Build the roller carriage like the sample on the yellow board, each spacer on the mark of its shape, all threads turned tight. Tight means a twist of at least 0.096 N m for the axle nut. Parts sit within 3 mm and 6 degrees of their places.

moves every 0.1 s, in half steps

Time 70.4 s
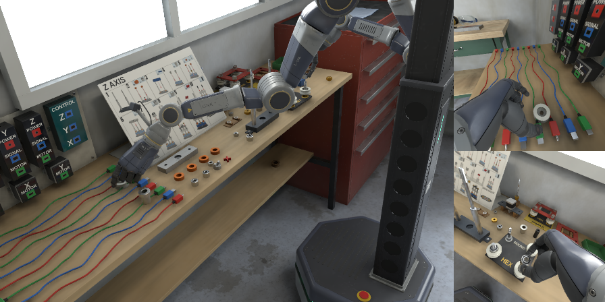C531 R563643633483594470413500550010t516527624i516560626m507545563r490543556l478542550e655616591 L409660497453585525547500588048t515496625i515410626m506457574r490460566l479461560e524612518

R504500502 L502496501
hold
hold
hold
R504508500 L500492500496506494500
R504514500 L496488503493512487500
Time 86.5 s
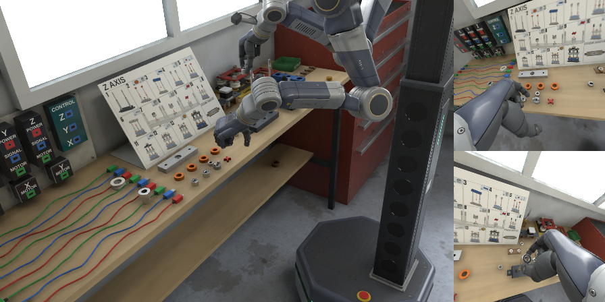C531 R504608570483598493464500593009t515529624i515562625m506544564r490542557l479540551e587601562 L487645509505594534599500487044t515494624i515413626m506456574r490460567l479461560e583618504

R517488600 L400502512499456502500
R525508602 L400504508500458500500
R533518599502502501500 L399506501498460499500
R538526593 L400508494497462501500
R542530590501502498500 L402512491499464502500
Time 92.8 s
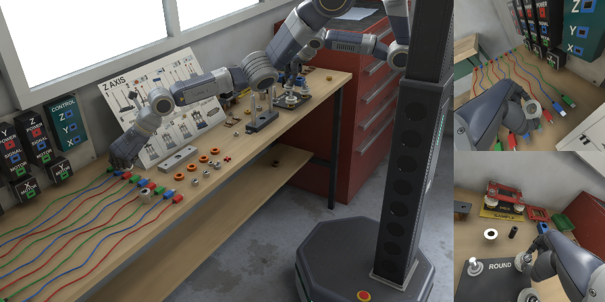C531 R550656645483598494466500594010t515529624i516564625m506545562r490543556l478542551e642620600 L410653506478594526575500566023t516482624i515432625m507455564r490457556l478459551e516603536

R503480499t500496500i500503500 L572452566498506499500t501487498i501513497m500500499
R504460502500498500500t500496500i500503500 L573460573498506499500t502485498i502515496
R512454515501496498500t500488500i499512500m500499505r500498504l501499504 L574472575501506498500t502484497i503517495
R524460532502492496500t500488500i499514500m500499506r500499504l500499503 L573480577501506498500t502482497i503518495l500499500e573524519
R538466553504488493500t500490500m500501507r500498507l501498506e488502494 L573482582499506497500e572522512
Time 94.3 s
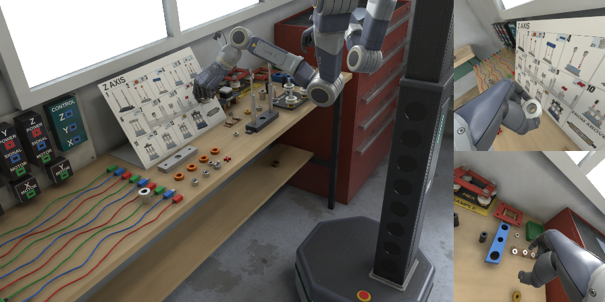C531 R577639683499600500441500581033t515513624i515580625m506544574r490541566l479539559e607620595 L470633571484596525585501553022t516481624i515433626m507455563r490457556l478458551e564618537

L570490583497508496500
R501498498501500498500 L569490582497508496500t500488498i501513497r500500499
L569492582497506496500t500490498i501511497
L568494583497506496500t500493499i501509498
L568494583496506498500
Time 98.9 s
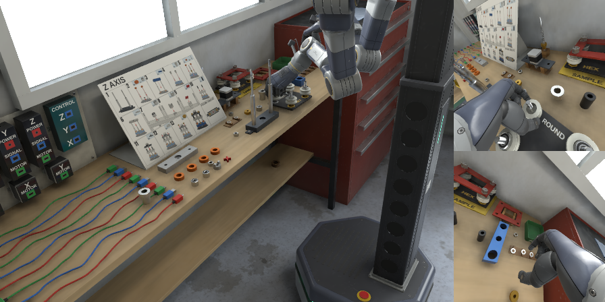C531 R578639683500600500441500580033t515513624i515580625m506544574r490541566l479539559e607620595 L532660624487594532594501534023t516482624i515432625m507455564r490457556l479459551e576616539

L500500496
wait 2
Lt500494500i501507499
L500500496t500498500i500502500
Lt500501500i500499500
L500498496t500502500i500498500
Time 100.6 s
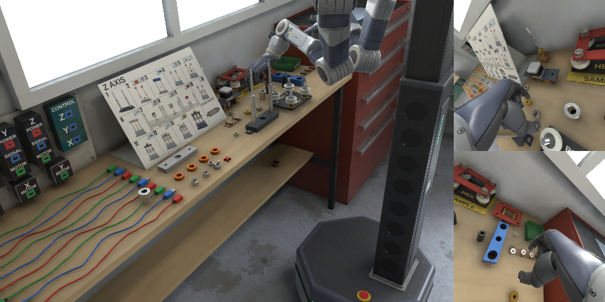C531 R577639684500600500441500580033t515513624i515580625m506544574r490541566l479539559e607620595 L516651620500600500598500521035t515488625i515419626m507457574r490459565l479461558e573610554

L497542456r500501501l500500501
L501532471500500500500r500500501
L500518487
hold
hold
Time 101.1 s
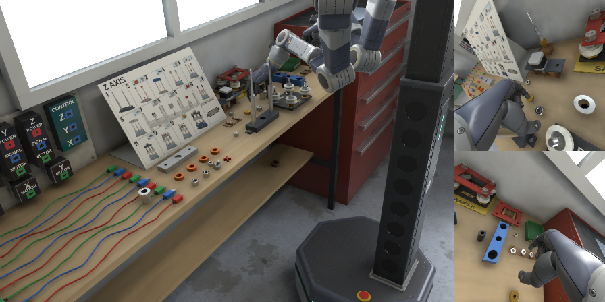C531 R578639684500600500441500580033t515513624i515580625m506544574r490541566l479539559e607620595 L516657615500600500598500521035t515488625i515419626m507457574r490459566l479461559e572613547

hold
L500516496t500496500i500504500
L496532494i500505500
L496538496t500496500
L499536497t500496500i500506500
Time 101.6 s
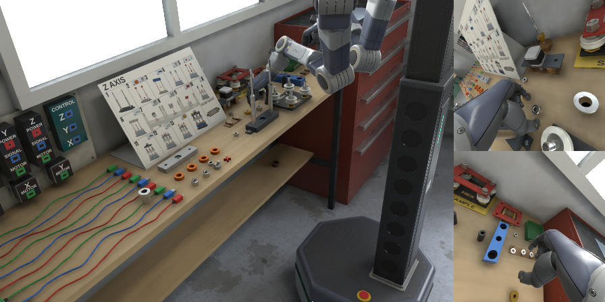C531 R578639683500600500441500580033t515513624i515580625m506544574r490541566l479539559e607620595 L515664615500600500598500521029t515484625i515423626m507457574r490459566l479461559e571614547

L501526498t500496500i500507500e504500502
L501514498t500496500i500507500
Lt500495500i500507500
Lt500495500i500507500
Lt500495500i500507500
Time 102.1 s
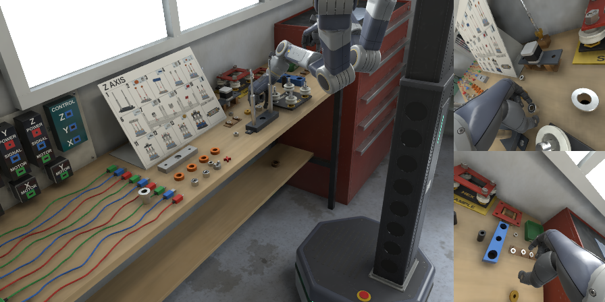C531 R578639683500600500441500580033t515513624i515580625m506544574r490541566l479539559e607620595 L516667615500600500598500521017t515477625i515434626m507457574r490459566l479461559e572614547

Lt500495500i501507500
Lt500495500i501507500
Lt500494500i501507500
Lt500496499i500505498
Lt500492498i501509497m500500498r500500498l500500499
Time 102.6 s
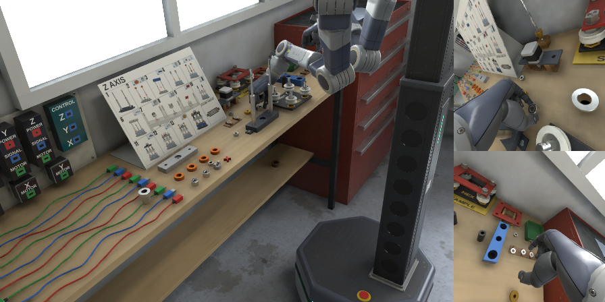C531 R578639683500600500441500580033t515513624i515580625m506544574r490541566l479539559e607620595 L516667615500600500598500521011t515474625i515440626m507456574r490459566l479461559e572614547

Lt501487496i502512495m500500497r500500497l501500497
Lm500500497
L500496500t501486497i502513496m500500497r500500497
L500480504t501486497m500500497r500500497l500500498
L502462514m500500497l500500498
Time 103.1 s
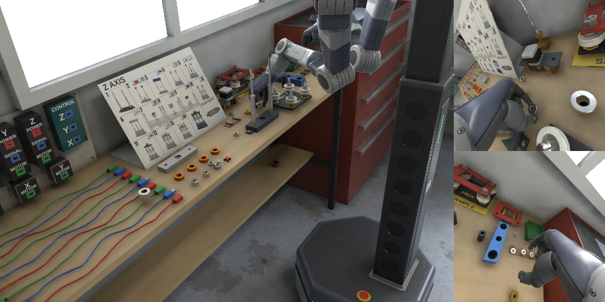C531 R578639683500600500441500580033t515513624i515580625m506544574r490541566l479539559e607620595 L516664616500600500598500521010t515473625i515440626m507456569r491460561l479461556e572614547

L505446530500502500500t501490498i502510497m500500497r500500497l500500498
L511436544t501494499i501508498m500500497l500499498
L527430545500502500500r499499498
L540432536500504500500
L551446514t500492498i501507498
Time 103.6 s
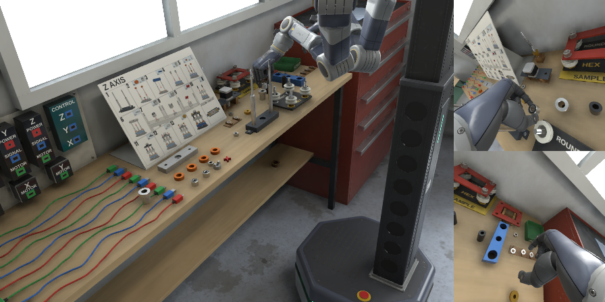C531 R578639684500600500441500580033t515513624i515580625m506544574r490541566l479539559e607620595 L523647627500600500598500519011t515474625i515440626m507456566r490459559l479460553e574607557

L555462492500502500500
L547480483500502500500
L533494483500502500500
L517500488t501492498i501508497r500499501
hold
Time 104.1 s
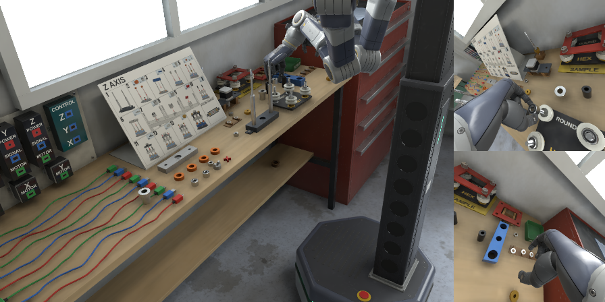C531 R578639683500600500441500580033t515513624i515580625m506544574r490541566l479539559e607620595 L532643624500600500598500517011t515474625i515440626m507456566r490459559l478460553e578609554

L501500498i501508498r500499500
hold
hold
L499504497
L499510497
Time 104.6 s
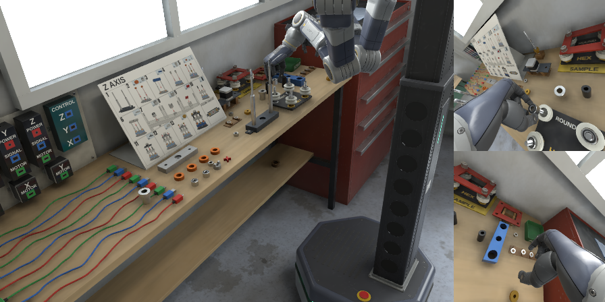C531 R578639683500600500441500580033t515513624i515580625m506544574r490541566l479539559e607620595 L532644624500600500598500517010t515473624i515439626m507456566r490458559l479460553e578609554

L499514497
L501512498
L501510498
L501510498e504498500
L499512497e505498498
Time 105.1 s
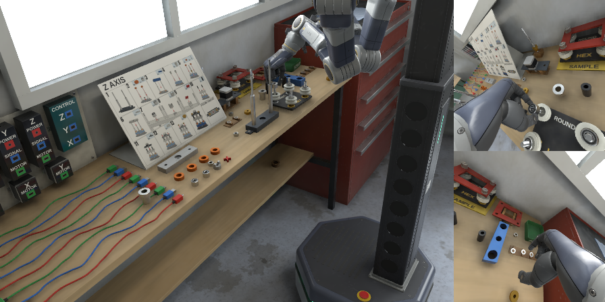C531 R578639683500600500441500580033t515513624i515580625m506544574r490541566l479539559e607620595 L532648624500600500598500517010t515473624i515439626m507456566r490458559l479460553e578609553

L501516498
L501526498
L501530498
L501522498
L502514496
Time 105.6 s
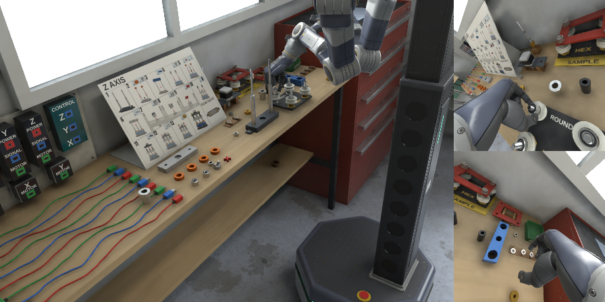C531 R578639683500600500441500580033t515513624i515580625m506544574r490541566l479539559e607620595 L532654624500600500598500517010t515473624i515439626m507456566r490458559l479460553e578610552

L502508496
L501506498
hold
hold
L499502497t500494499i501507498
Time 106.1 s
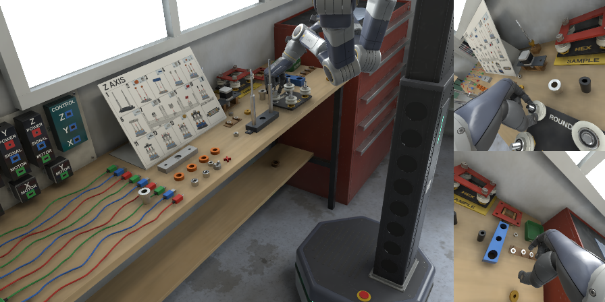C531 R578639683500600500441500580033t515513624i515580625m506544574r490541566l479539559e607620595 L532656624500600500598500517010t515473624i515439626m507456566r490458559l479460553e577610552

L499498497t500498500i500503500
L502480496t500501500i500499500
R496496498 L500458496t500502500i500498500
R480488504500496500500 L488444489t500503499i500497499
R461484511500492500500 L473438482502498501500t500504500i499496500
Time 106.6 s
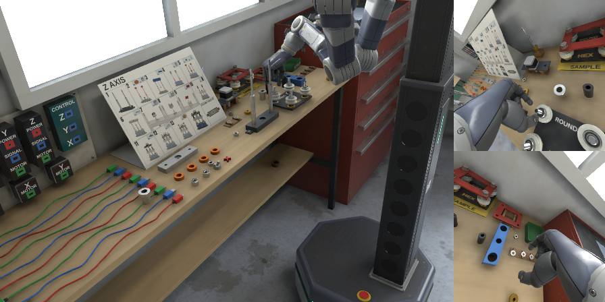C531 R575637684500600500439500579033t515513624i515580625m506544574r490541566l479539559e605619596 L530646623500600500598500517014t515476624i515437626m507456566r490458559l479460553e578609552

R436496521500488500500e435476523 L454434470502494501500t500511500i499486499m500501503r500500502l500501502
R419512528500486500500e436474526 L439434460503492499500t500508500i500487499m500502504r500500503l501502503
R412528532500484500500e448476528 L424452451504490500500t500503500i500491499m500502504r500499503
R412540532502484501500e459476528 L417476442504490502500m499499505r500500502l501501503
R413546530502484501500 L415494437504488502500r500500502l500500502
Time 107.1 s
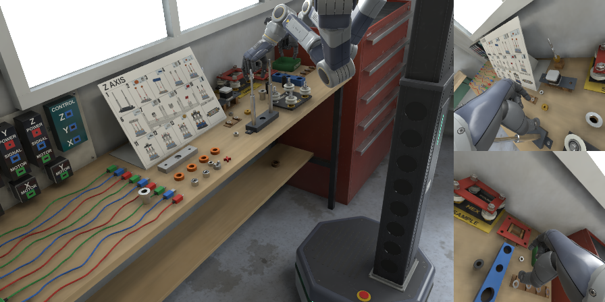C531 R552645693500600499428501570033t515513624i515580625m506544574r490541566l479539559e589612604 L510634611500600503597499526027t515483624i515424625m506457572r490458562l479462557e573611552

R414548528502484501500 L417504434504488502500m500498503
R422546526502486501500 L420508428504488502500r500500502l500500501
R436540521502490501500 L422508425504488502500m500500501r500501501l500500501e482512482
R452532516502492501500 L428508421504488502500r500501501e485512481
R465522512502494501500 L435510416504488502500r500501501l500499501e486514475
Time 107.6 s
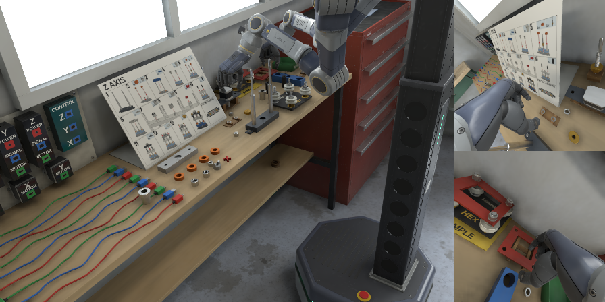C531 R533656700500600499421501561033t515513624i515580625m506544574r490541566l479539559e582606613 L488636591498600507593499537027t515482624i515424625m506456574r490459565l479462559e567615546

R482510504502496501500 L443512409504488504500
L451516406504486504500i500501500r500501501
L459524403504486502500r500501501
L466530402504488502500
L474532402504490502500
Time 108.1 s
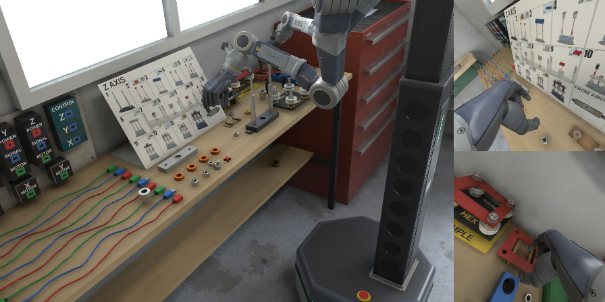C531 R532657700500600500420500560033t515513624i515580625m506544574r490541566l479539559e581605615 L476643564495599510588500548027t515482624i515424625m506456574r490460566l478461559e565619533

L481534401504488502500
L488534400503488504500
L491534397503488504500
L496534397504490502500
L499532399504490502500
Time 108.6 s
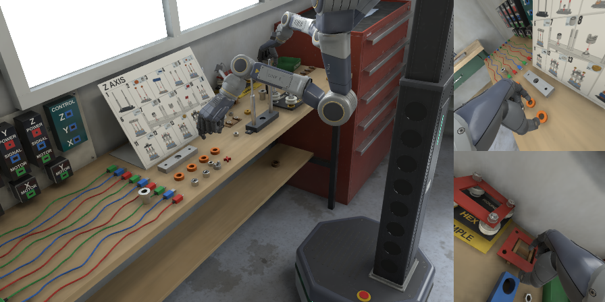C531 R532657700500600500420500560033t515513624i515580625m506544574r490541566l479539559e581605615 L473653536492599513582500557027t515482624i515424625m506456574r490460566l478461559e566622510

L499528408504490502500e507488414
L502524420502492501500e509486428
L503518441501494503500
L504512457
L503506477500498500500
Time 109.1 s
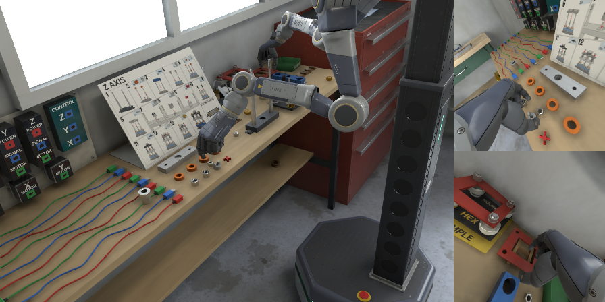C531 R532657700500600500420500560033t515513624i515580625m506544574r490541566l479539559e581605615 L473658519489598514579500562027t515482624i515424625m506456574r490460566l478461559e569618491

hold
hold
hold
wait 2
R502500501 L504500502
hold
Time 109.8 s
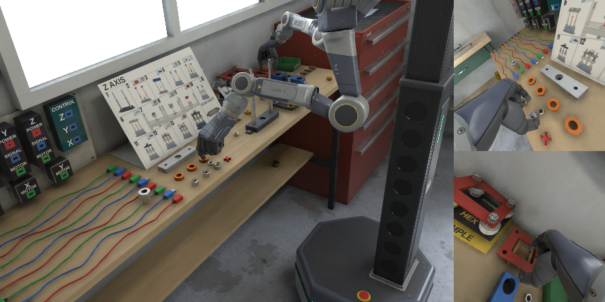C531 R532657700500600500420500560033t515513624i515580625m506544574r490541566l479539559e581605615 L473658519489598514579500562027t515482624i515424625m506456574r490460566l478461559e569618491

R502498501
hold
hold
R504516502t500505500i500495500
R503534504500502500500
R503538504t500505500i500495500
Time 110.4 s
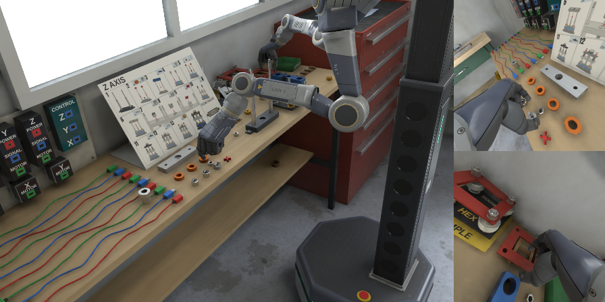C531 R532660701500600500420500561028t515517624i515577625m506544574r490541566l479539559e582605616 L473658519489598514579500562027t515482624i515424625m506456574r490460566l478461559e569618491

R504534502t500504500i500495500
R503526499t500503500i500495500
R501514498t500503500i500495500
R503506499t500503500i500495500
Rt500503500i500495500
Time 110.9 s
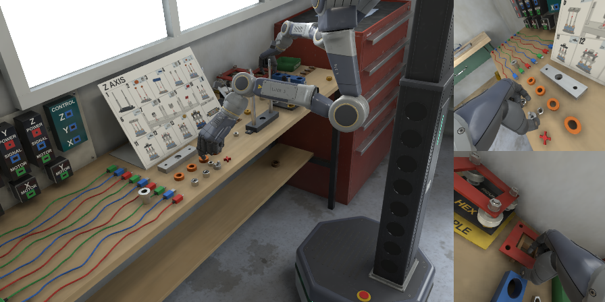C531 R532666702500600500421500561019t515522624i515570625m506544574r490541566l479539559e583605617 L473658519489598514579500562027t515482624i515424625m506456574r490460566l478461559e569618491

Rt500503500i500495500
Rt500503500i500494500
Rt500503500i500494500
R501498498t500503500i500494500
Rt501505499i501493498r500500499
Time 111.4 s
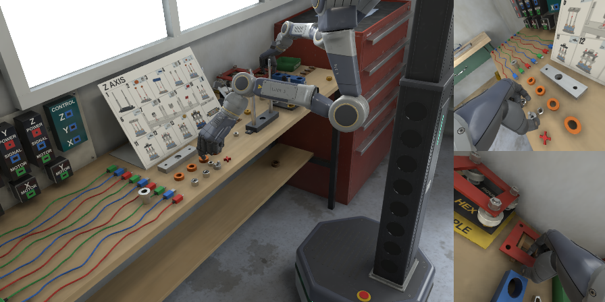C531 R532667702500600500421500561013t515526624i515564626m506544574r490541566l479539559e583605617 L473658519489598514579500562027t515482624i515424625m506456574r490460566l478461559e569618491

Rt502519495i504481493m500500497r500500497l500500498
Rt503531488i506470485
Rt504534486i506469484m500500497r500500497l501500497
Rt503535486i505468484m500500497r500500497
Rt504535486m500500497r500500497l501501498
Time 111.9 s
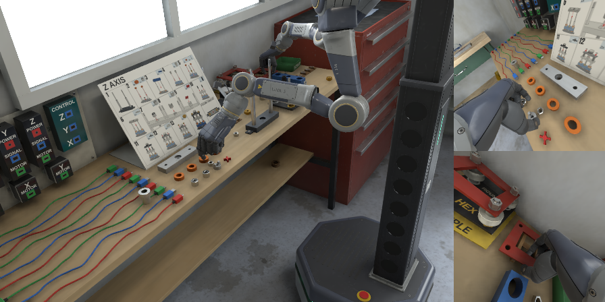C531 R532667702500600500421500561010t515527624i516561625m506544570r490540562l479540556e583605617 L473658519489598514579500562027t515482624i515424625m506456574r490460566l478461559e569618491

Rm500500497r500500497l500500498
Rm500500497r500500497l500500498
R504496497
R509482491m500500497r500501497l500501498
R513464482
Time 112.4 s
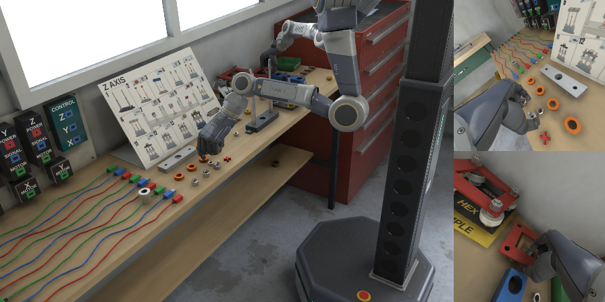C531 R533664700500600500421500561010t514527624i516562625m507544566r490541558l479540553e583606616 L473658519490599514579500562027t515482624i515424625m506456574r490460566l478461559e569618491

R523448467t505534486m500500497l500501498e504514462
R535438453e512520450
R543440441500502500500m500501498r499501499l500501499
R546446431
R548460423
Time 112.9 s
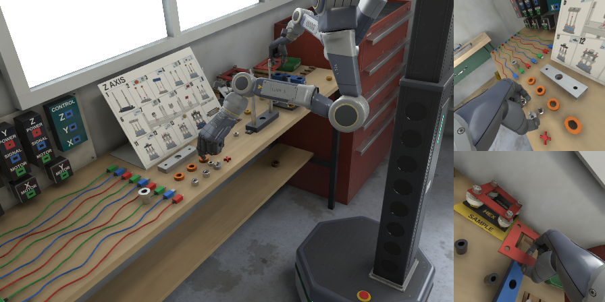C531 R543649685500600501421500562010t514527624i516562625m507545563r490542556l478542551e590613602 L473658519489598514579500562027t515482624i515424625m506456574r490460566l478461559e569618491

R549472417497502501500
R545482411
R540486408
R533488407500502500500
R528490404
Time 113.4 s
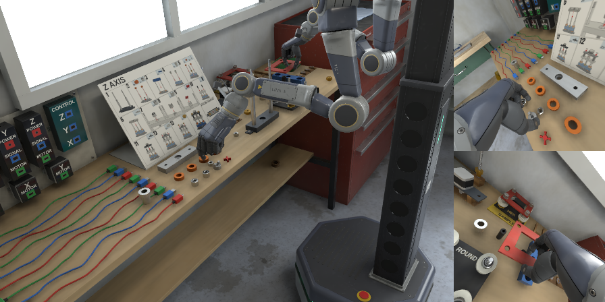C531 R554645660500600501422499563010t514528624i516562625m507545563r490542556l478542551e620622592 L473658519490598514579500562027t515482624i515424625m506456574r490460566l478461559e569618491

R518492402t506534486r500501499
R512496401
R508500401497502501500
R502500403
R499502412
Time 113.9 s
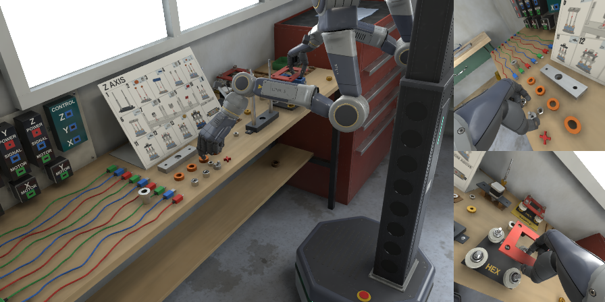C531 R556644634500600501423499564011t515527624i516562625m507545563r490543556l478542551e649618602 L473658519489598514579500562027t515482624i515424625m506456574r490460566l478461559e569618492

R499502426e517492524
R498502443498502499500e506496519
R497504461
R501502480
hold
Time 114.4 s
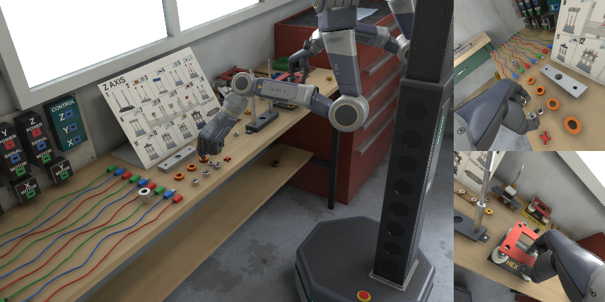C531 R555645622500600500424500565011t516527624i516562625m507545563r490543556l478542551e651617606 L473658519490598514579500562027t515482624i515424625m506456574r490460566l478461559e569618492

R501498498
R501498498
R503500499
R504506502500500504500
R505512503499500506500
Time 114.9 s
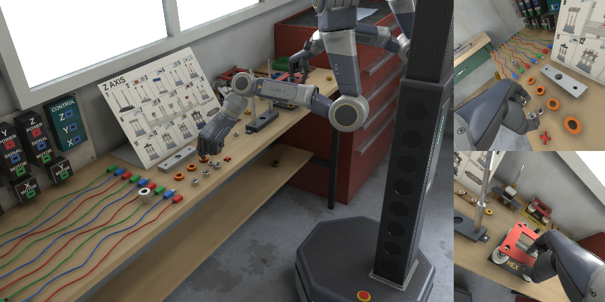C531 R555646623499600500424499565011t516527624i516562625m507545563r490543556l478542551e652617607 L473658519490598514579500562027t515482624i515424625m506456574r490460566l478461559e569618492

R507510504499500506500
R505506503
hold
R501498498499500502500
hold
